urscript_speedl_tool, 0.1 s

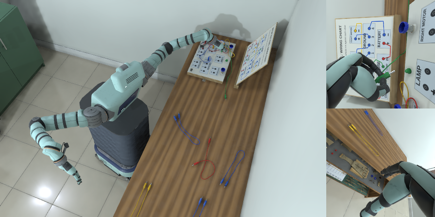R -484 1428 572, -10 99 -11, 80 1 -61, 81, tips 13 -10 103, 18 89 104, 3 90 105. L 421 1485 1563, 47 80 38, -71 9 70, 0, tips 15 -30 91, 15 -48 92, 6 -38 53. Base. Camera 1621, -1 82 57, 100 1 0

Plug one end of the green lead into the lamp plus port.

speedl(in_tool([0.000, 0.000, 0.000, 0.00, 0.00, 0.00]), a=5) # right
rq_move(0) # right
set_thumb([0.000, 0.000, 0.000]) # right
set_index([0.000, 0.000, 0.000]) # right
set_middle([0.000, 0.000, 0.000]) # right
speedl(in_tool([-0.017, 0.061, 0.086, -0.11, -0.47, 0.19]), a=5) # left
rq_move(255) # left
set_thumb([0.000, 0.000, 0.000]) # left
set_index([0.000, 0.000, 0.000]) # left
set_middle([0.000, 0.000, 0.000]) # left
set_base([0.000, 0.000, 0.00])
